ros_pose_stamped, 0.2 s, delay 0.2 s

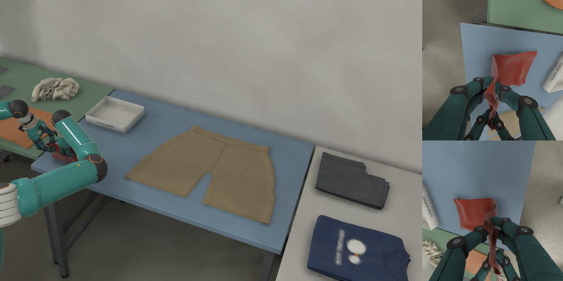R 591 -54 905, 33 16 -93, -94 -5 -35, 0, tips 0 -8 147, 12 5 148, -12 5 147. L 588 38 900, 33 -25 -91, 94 5 33, 0, tips 0 8 147, 12 -6 148, -12 -8 148. Base. Camera -608 -986 2093, 77 22 -60, 34 -94 9
right_pose: {position: {x: 0.5914, y: -0.0537, z: 0.9051}, orientation: {x: -0.722, y: 0.666, z: -0.069, w: 0.176}}
right_gripper: {position: 0.0000}
right_thumb: {thumb_x: 0.0000, thumb_y: -0.0080, thumb_z: 0.1466}
right_index: {index_x: 0.0115, index_y: 0.0046, index_z: 0.1482}
right_middle: {middle_x: -0.0115, middle_y: 0.0051, middle_z: 0.1469}
left_pose: {position: {x: 0.5879, y: 0.0375, z: 0.8998}, orientation: {x: 0.689, y: 0.692, z: 0.028, w: 0.213}}
left_gripper: {position: 0.0000}
left_thumb: {thumb_x: 0.0000, thumb_y: 0.0078, thumb_z: 0.1469}
left_index: {index_x: 0.0115, index_y: -0.0059, index_z: 0.1477}
left_middle: {middle_x: -0.0115, middle_y: -0.0078, middle_z: 0.1483}
base: {forward: 0.0000, left: 0.0000, turn_left: 0.000}

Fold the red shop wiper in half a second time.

right_pose: {position: {x: 0.6174, y: -0.0529, z: 0.9124}, orientation: {x: -0.727, y: 0.678, z: -0.009, w: 0.107}}
right_thumb: {thumb_x: 0.0000, thumb_y: 0.0084, thumb_z: 0.1388}
right_index: {index_x: 0.0115, index_y: -0.0096, index_z: 0.1413}
right_middle: {middle_x: -0.0115, middle_y: -0.0055, middle_z: 0.1418}
left_pose: {position: {x: 0.6142, y: 0.0404, z: 0.9066}, orientation: {x: 0.687, y: 0.709, z: -0.037, w: 0.154}}
left_gripper: {position: 0.0002}
left_thumb: {thumb_x: 0.0000, thumb_y: -0.0103, thumb_z: 0.1376}
left_index: {index_x: 0.0115, index_y: 0.0073, index_z: 0.1414}
left_middle: {middle_x: -0.0115, middle_y: 0.0073, middle_z: 0.1410}
base: {forward: -0.0001, left: 0.0001, turn_left: 0.000}
